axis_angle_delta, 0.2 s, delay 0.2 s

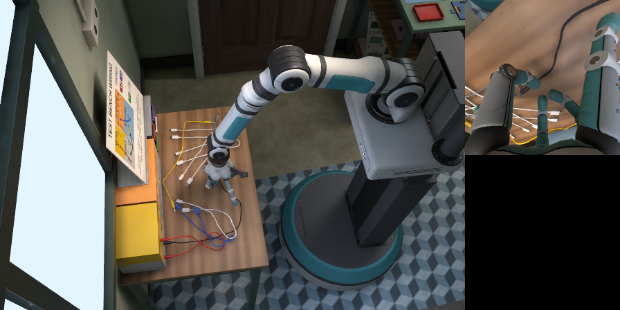R 600 7 821, 0 1 -100, 100 10 0, 22, tips 0 -19 133, 109 -35 133, 11 15 133, -11 15 132, -113 -37 129. Base. Camera 628 781 2360, -5 -49 -87, -99 11 0

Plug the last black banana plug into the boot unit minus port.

position: 0.0 -0.1 -1.2; rotation: -0.11 0.16 0.98 0.2; gripper: 2.2; thumb: 0.0 -0.1 0.1; index: 0.4 -0.1 -0.4; middle: 0.0 0.0 0.0; ring: -0.1 0.0 0.0; little: 0.0 0.0 0.0
base: 0.0 0.0 0.0
